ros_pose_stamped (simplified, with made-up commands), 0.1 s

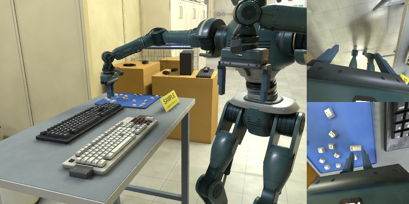R 291 -689 44, 0 0 -100, 92 39 0, 23. L 489 170 228, 0 0 -100, 0 -100 0, 110. Base. Camera 1171 509 419, -68 -68 -28, -70 72 -3
right_pose: {position: {x: 0.2906, y: -0.6892, z: 0.0438}, orientation: {x: -0.552, y: -0.834, z: -0.001, w: 0.002}}
right_gripper: {position: 0.0230}
left_pose: {position: {x: 0.4893, y: 0.1702, z: 0.2280}, orientation: {x: 1.000, y: 0.001, z: 0.000, w: 0.000}}
left_gripper: {position: 0.1100}
base: {forward: 0.0000, left: 0.0000, turn_left: 0.000}

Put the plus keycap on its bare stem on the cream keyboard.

right_pose: {position: {x: 0.2848, y: -0.7145, z: 0.0378}, orientation: {x: -0.552, y: -0.834, z: 0.002, w: 0.001}}
left_pose: {position: {x: 0.4893, y: 0.1703, z: 0.2277}, orientation: {x: 1.000, y: 0.001, z: 0.000, w: 0.000}}
base: {forward: 0.0001, left: 0.0000, turn_left: 0.000}
